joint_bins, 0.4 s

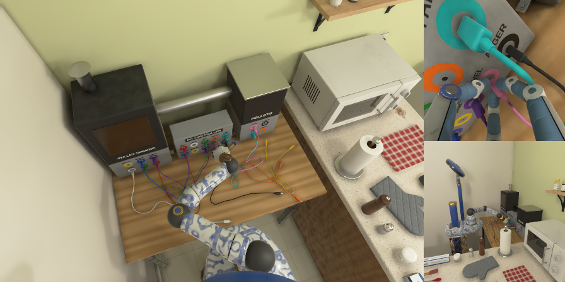R joints -50 95 -79 116 -32 -68 -81, 649 -48 59, 76 1 -65, -65 0 -76, 10, tips 0 -15 147, 12 5 146, -11 5 146. Torso joints 588. Base. Camera 9 180 1335, 47 -15 -87, -32 -95 -1

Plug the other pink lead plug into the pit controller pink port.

127 128 128 131 129 127 127 47 128 125 128 148 137 135 108 136 136 128 128 128 128
